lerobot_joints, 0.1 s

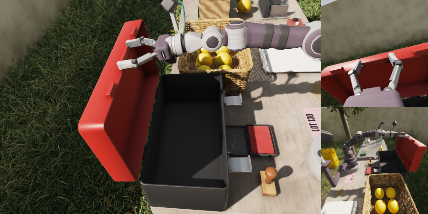R joints 16 49 19 48 -2 3 -14, 531 -48 338, 99 0 -14, 0 -100 0, 70. Camera 356 408 636, 18 -69 -70, -98 -13 -13
{"j1.pos": 16.3, "j2.pos": 49.0, "j3.pos": 18.8, "j4.pos": 48.3, "j5.pos": -1.7, "j6.pos": 3.2, "j7.pos": -14.4, "grip.pos": 76}

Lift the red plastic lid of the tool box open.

{"j1.pos": 13.7, "j2.pos": 58.8, "j3.pos": 18.2, "j4.pos": 34.5, "j5.pos": -2.8, "j6.pos": 3.4, "j7.pos": -15.7, "grip.pos": 63}
